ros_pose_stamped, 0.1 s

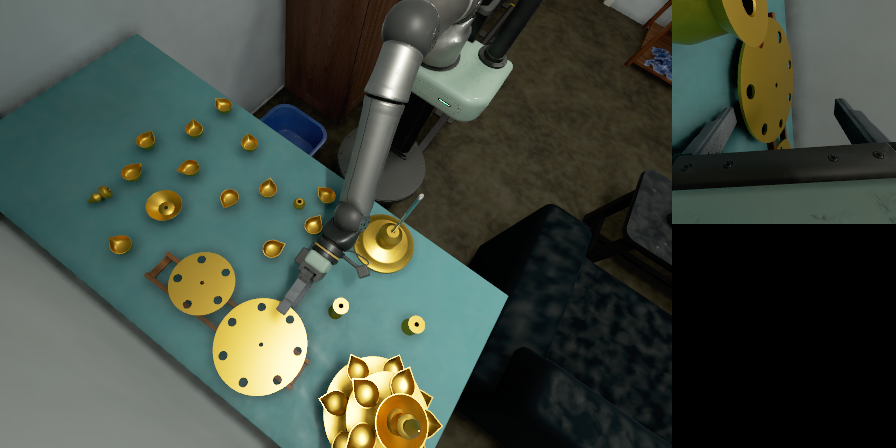R 856 121 66, 94 1 -34, 34 0 94, 110. Camera 968 186 808, -39 -12 -91, -58 80 15
pose: {position: {x: 0.8565, y: 0.1211, z: 0.0662}, orientation: {x: 0.575, y: 0.583, z: 0.408, w: 0.404}}
gripper: {position: 0.1098}

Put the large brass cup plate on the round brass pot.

pose: {position: {x: 0.8659, y: 0.1213, z: 0.0656}, orientation: {x: 0.575, y: 0.583, z: 0.408, w: 0.404}}
